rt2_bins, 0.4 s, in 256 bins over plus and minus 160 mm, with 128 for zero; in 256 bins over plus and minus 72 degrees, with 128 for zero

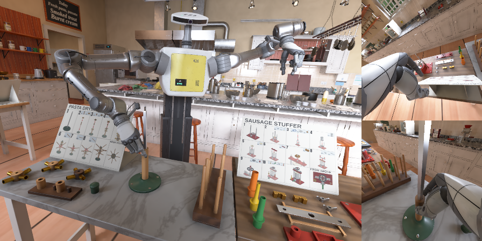R 481 -279 147, 1 51 -86, 100 0 1, 14, tips 15 29 134, 16 70 136, 7 48 68, -11 47 60. L 427 421 504, 0 0 -100, -100 0 0, 24, tips 14 -23 134, 17 -78 135, 7 -47 80, -11 -43 71. Base. Camera 1129 -313 471, -93 26 -27, 26 97 6

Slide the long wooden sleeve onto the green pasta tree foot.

0 128 124 135 128 128 128 211 127 124 128 128 133 128 128 128 129 128 128 129 128 128 128 128 128 128 196 128 128 128 128 128 128 128 128 128 128 128 128 128 128 128
